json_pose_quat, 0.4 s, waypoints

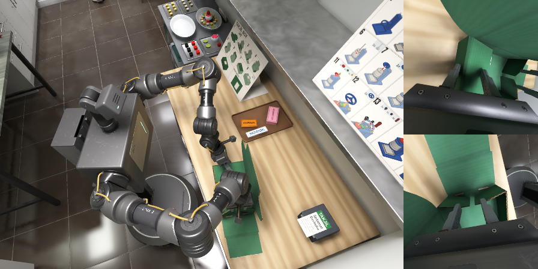R 546 -224 88, 1 -1 -100, -99 -14 -1, 45. L 516 -25 95, 42 -24 -88, 13 -94 31, 48. Base. Camera 488 -531 1183, -9 53 -84, 100 2 -9
{"right": {"position": [0.546, -0.224, 0.088], "rotation": [0.002, 0.754, -0.657, 0.007], "gripper": 0.045}, "left": {"position": [0.516, -0.025, 0.095], "rotation": [0.142, 0.964, 0.097, 0.202], "gripper": 0.048}, "base": [0.000, 0.000, 0.000]}

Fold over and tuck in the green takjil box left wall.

{"right": {"position": [0.547, -0.225, 0.077], "rotation": [0.004, 0.755, -0.656, 0.001], "gripper": 0.044}, "left": {"position": [0.519, -0.016, 0.081], "rotation": [0.115, 0.968, 0.091, 0.205], "gripper": 0.045}, "base": [0.000, 0.000, -0.001]}
